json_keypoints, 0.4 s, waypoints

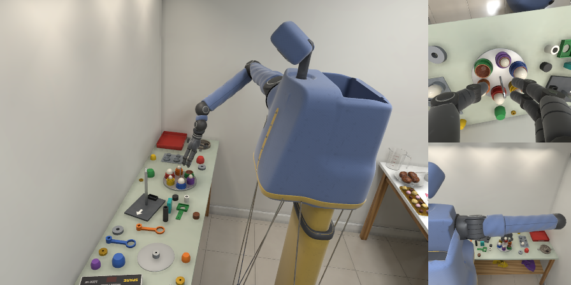R 502 -534 932, 23 5 -97, 28 95 11, 46, tips 0 -35 176, 15 33 178, -15 33 178. Base. Camera 407 1218 1979, -3 -89 -46, -100 -1 8
{"arm": {"points": [474.1, -539.3, 1049.0, 492.3, -564.7, 928.6, 510.8, -502.3, 936.1], "thumb": [0.0, -34.6, 176.2], "index": [15.2, 33.5, 178.1], "middle": [-15.2, 33.3, 178.4]}, "base": [0.0, 0.0, 0.000]}

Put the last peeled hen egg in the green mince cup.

{"arm": {"points": [493.5, -699.7, 1039.3, 511.1, -725.5, 918.8, 530.0, -662.2, 926.3], "thumb": [0.0, -35.4, 176.1], "middle": [-15.2, 33.2, 178.5]}, "base": [0.1, 0.0, 0.000]}
